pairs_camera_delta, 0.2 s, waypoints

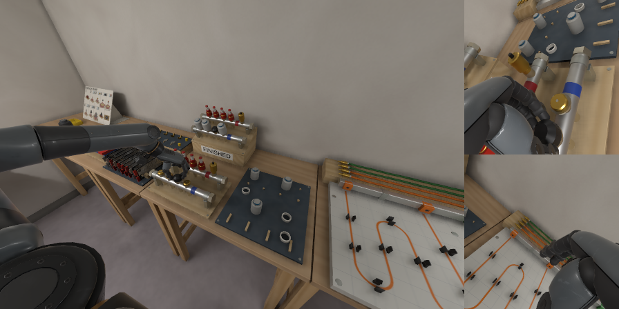R 470 81 182, 0 82 58, 38 -53 76, 96, tips 17 -13 122, 29 106 123, 6 107 125, -18 107 121. L -237 93 670, -8 83 55, -93 14 -34, 29, tips 18 -22 123, 26 -69 125, 6 -67 123, -14 -43 56. Base. Head 22 36. Camera 575, 0 -81 -58

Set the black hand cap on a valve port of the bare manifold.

R: position x=-1 y=-1 z=+1 rotation rx=-0.1 ry=+0.0 rz=+0.0 | L: position x=-1 y=+2 z=+2 rotation rx=-0.2 ry=+21.3 rz=+15.2 grip=-15 thumb thumb_x=+1 thumb_y=-14 thumb_z=-3 index index_x=-1 index_y=+9 index_z=-2 middle middle_x=+0 middle_y=+5 middle_z=-1 ring ring_x=+0 ring_y=+1 ring_z=+1 | base forward=+0 left=+0 turn_left=+0.0
